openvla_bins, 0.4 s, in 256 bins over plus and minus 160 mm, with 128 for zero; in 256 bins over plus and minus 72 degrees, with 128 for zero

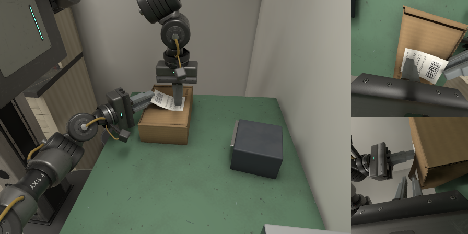R -76 -58 695, 79 -40 46, 4 79 62, 13. L 8 -49 705, 4 79 61, -99 -5 12, 0. Base. Camera 474, -3 -79 -61

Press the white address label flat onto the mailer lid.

107 139 100 128 128 128 123 120 121 123 128 128 128 0 128 128 128
